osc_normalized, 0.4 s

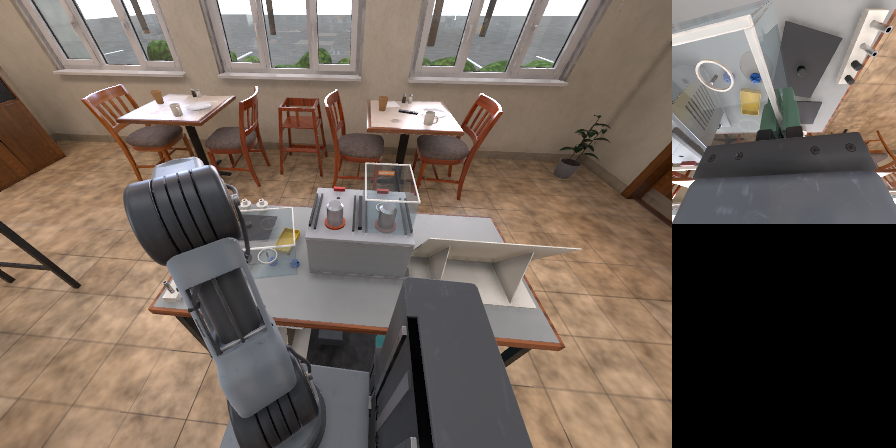R 346 -361 1021, 6 -1 -100, 96 28 5, 3. Base. Head -83 43. Camera -50 84 1529, 9 -73 -68, -99 -12 0

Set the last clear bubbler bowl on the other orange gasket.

[-0.352, -0.159, 0.597, -0.014, 0.019, 0.456, 1.00, 0.000, 0.000, 0.000, 0.000, 0.000]
